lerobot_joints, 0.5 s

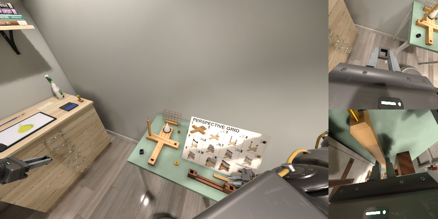R joints 27 85 -125 102 40 16 46, 193 -477 798, 50 50 -71, -71 71 0, 15. L joints 32 58 -16 104 -70 -8 -112, 564 377 1027, 54 -48 -70, -66 -75 0, 26. Torso joints 814. Base. Head -23 39. Camera 129 -33 1521, 71 -30 -63, -39 -92 0
{"right_j1.pos": 27.4, "right_j2.pos": 84.7, "right_j3.pos": -125.2, "right_j4.pos": 101.6, "right_j5.pos": 39.6, "right_j6.pos": 16.2, "right_j7.pos": 45.9, "right_grip.pos": 13, "left_j1.pos": 31.5, "left_j2.pos": 58.2, "left_j3.pos": -15.6, "left_j4.pos": 103.8, "left_j5.pos": -70.3, "left_j6.pos": -7.9, "left_j7.pos": -111.9, "left_grip.pos": 24, "t1.pos": 814.5, "forward.pos": 0.0, "left.pos": 0.0, "turn_left.pos": 0.0, "pan.pos": -22.8, "tilt.pos": 39.2}

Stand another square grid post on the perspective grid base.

{"right_j1.pos": 29.1, "right_j2.pos": 90.0, "right_j3.pos": -123.6, "right_j4.pos": 107.0, "right_j5.pos": 35.1, "right_j6.pos": 16.6, "right_j7.pos": 43.5, "right_grip.pos": 0, "left_j1.pos": 31.5, "left_j2.pos": 58.2, "left_j3.pos": -15.6, "left_j4.pos": 103.8, "left_j5.pos": -70.3, "left_j6.pos": -7.9, "left_j7.pos": -111.9, "left_grip.pos": 1, "t1.pos": 814.5, "forward.pos": 0.0, "left.pos": 0.0, "turn_left.pos": 0.0, "pan.pos": -22.8, "tilt.pos": 39.2}
